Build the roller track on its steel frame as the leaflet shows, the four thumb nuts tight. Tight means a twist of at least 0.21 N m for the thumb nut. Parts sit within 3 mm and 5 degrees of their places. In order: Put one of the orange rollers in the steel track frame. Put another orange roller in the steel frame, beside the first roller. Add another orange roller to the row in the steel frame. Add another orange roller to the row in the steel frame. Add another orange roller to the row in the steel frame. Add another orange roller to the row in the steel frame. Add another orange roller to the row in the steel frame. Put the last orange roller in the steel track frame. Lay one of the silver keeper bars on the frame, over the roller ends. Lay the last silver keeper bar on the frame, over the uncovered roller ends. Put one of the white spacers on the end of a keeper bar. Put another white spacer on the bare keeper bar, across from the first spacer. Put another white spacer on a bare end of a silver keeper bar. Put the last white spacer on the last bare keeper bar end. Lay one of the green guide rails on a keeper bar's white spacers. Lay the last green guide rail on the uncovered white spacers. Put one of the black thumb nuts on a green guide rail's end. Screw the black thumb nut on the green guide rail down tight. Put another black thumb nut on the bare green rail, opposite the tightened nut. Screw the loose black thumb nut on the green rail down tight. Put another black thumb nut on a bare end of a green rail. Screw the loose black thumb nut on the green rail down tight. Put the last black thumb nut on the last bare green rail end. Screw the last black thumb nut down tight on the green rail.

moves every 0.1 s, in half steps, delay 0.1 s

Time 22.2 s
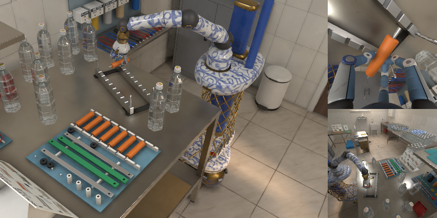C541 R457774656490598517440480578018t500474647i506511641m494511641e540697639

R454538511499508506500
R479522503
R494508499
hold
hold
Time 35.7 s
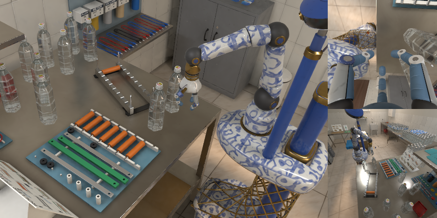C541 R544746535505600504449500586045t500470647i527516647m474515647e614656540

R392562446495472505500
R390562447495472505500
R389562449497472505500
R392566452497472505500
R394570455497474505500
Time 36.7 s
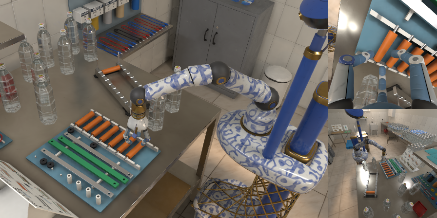C541 R495781512502600501419501559045t500470647i527516647m474515647e571692526

R498508500
hold
hold
hold
R497510503t500495500i503502500m496502500
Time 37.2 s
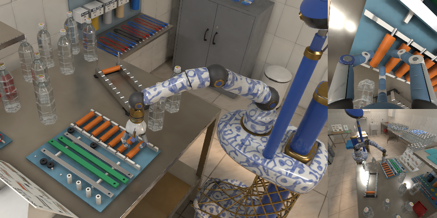C541 R494785512500600500418500558045t500470647i527516647m474515647e570694526

R494522507500498500500
R494530507
R500532502
R502530500
R500526500
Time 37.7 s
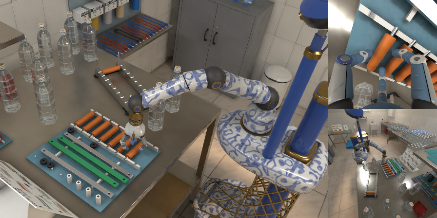C541 R493791513500600500418500557053t500465647i530517647m470517647e568697526

R500514500
R500504500
hold
hold
Rt500505500i495497500m506497500
Rt500511500i490494500m511494500
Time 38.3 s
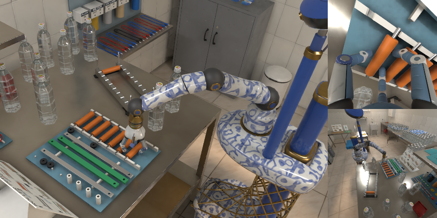C541 R493794513500600500418500557053t500465647i530517647m470517647e567698526

Rt500512500i489494500m511494500
Rt500511500i495497499m506497499
Rt500498499i494496499m500500499
Rt500507497i492494496m508494496
Rt500516493i482488491m519487491
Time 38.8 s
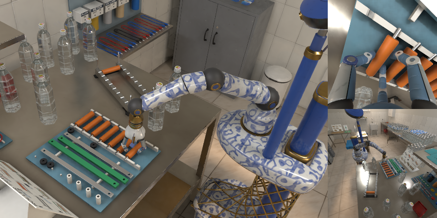C541 R493794513500600500418500557035t500472647i520513647m479513647e567698526

Rt500526488i475484484m527483484
Rt500528486i478483484m523483484
Rt500526488i483485487m518484486
Rm514486489
hold
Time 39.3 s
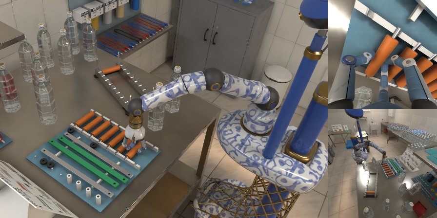C541 R493794513500600500418500557017t500473647i506510641m494510641e567698526

hold
R502480500
R502458500
R502430499
R502406499
R507388498
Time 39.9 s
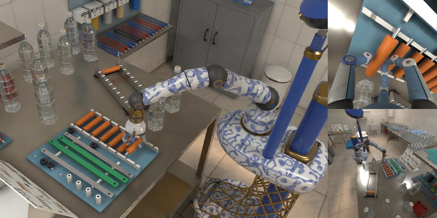C541 R493783513500600500418500557017t500473647i506510641m494510641e569695527

R512380495
R515376489
R520378486
R527380484
R534384480
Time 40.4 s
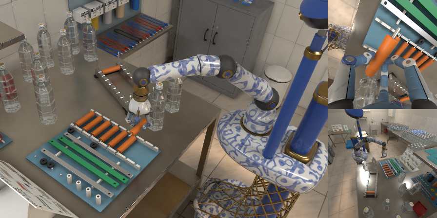C541 R497751510499600500418499557017t500473647i506510641m494510641e576684528

R544386474
R552390466
R562400458
R572412452
R579428448e552466480
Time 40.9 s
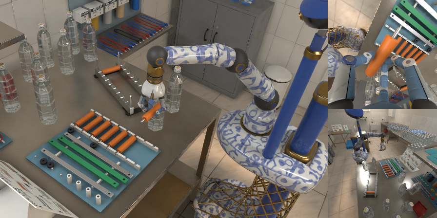C541 R510723501499600500418499557017t500473647i506510641m494510641e586675527

R579448448e554468483
R565470457e544474490
R544486472e528482497
R520496486e513492499
R505498495
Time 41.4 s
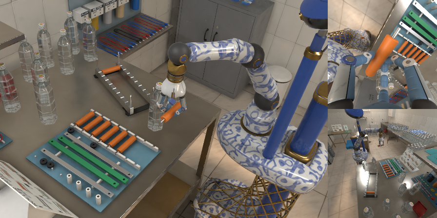C541 R526713490499600500418499557017t500473647i506510641m494510641e598667524

hold
hold
B500499500
B500494500
R502498500 B499486500
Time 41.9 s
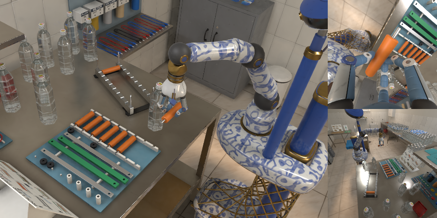C541 R526713490500600500418500557017t500473647i506510641m494510641e599666524

B499478500
B498471500
B498465500
B497459500
B497453500
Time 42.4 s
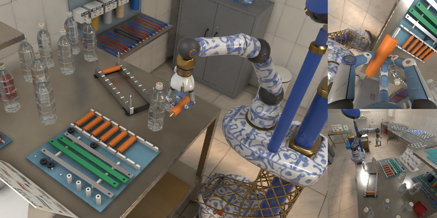C541 R537713503500600500418500557017t500473647i506510641m494510641e609666537

B497447499
B497444499
B497441500
B497439500
B496438500
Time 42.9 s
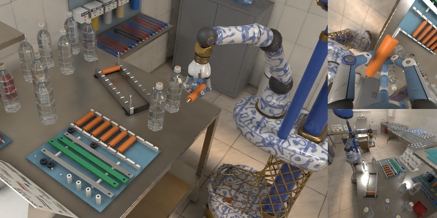C541 R553713525500600500418500557017t500473647i506510641m494510641e624666556

B496438500
B496438500
B497441500
B497444500
B497447500
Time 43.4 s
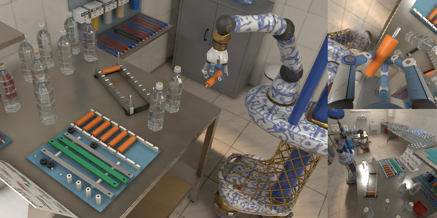C541 R575713553500600500418500557017t500473647i506510641m494510641e648666586

B497451499
B497456500
B497462500
B498469500
B499476500
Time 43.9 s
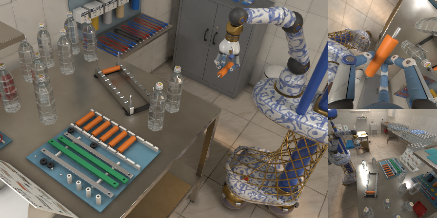C541 R588713569500600500418500557017t500473647i506510641m494510641e660666601

B499483500
B499491500
B501497500
B504500500
B508501500
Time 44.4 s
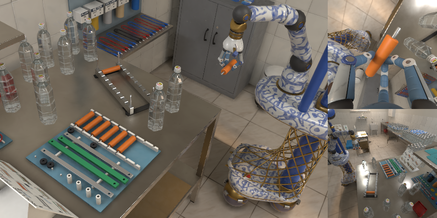C541 R592713574500600500418500557017t500473647i506510641m494510641e665666608

B513501500
B518502500
B521502499
B525502499
B529502500
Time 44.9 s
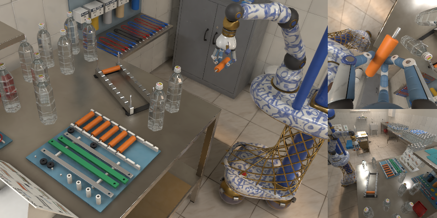C541 R584713579500600500418500557017t500473647i506510641m494510641e658666611

B534502500
B537502500
B540503500
B541503500
B544503500
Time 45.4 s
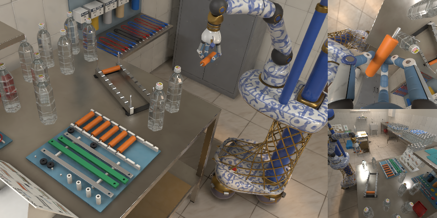C541 R566713590500600500418500557017t500473647i506510641m494510641e639666623

B546503499
B548503499
B549503500
B549503500
B551503500
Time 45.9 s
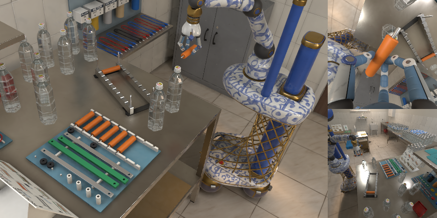C541 R544713603500600500418500557017t500473647i506510641m494510641e617666637

B550503499
B548503499
B548503500
B548503500
B545503499
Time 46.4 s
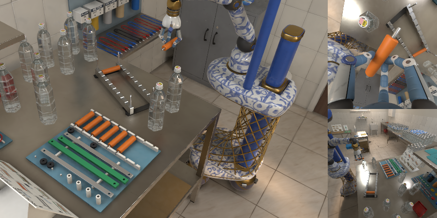C541 R523713616500600500418500558017t500473647i506510641m494510641e599666648

B543503499
B541503500
B539503500
B536502500
B532502500
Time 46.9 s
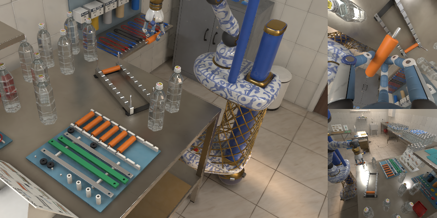C541 R504713628500600500418500558017t500473647i506510641m494510641e579666660

B527502500
B524502500
B520501500
B516501500
B512501499
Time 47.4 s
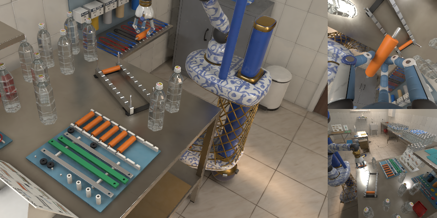C541 R493713635500600500418500558017t500473647i506510641m494510641e567666668

B507500500
hold
hold
hold
hold
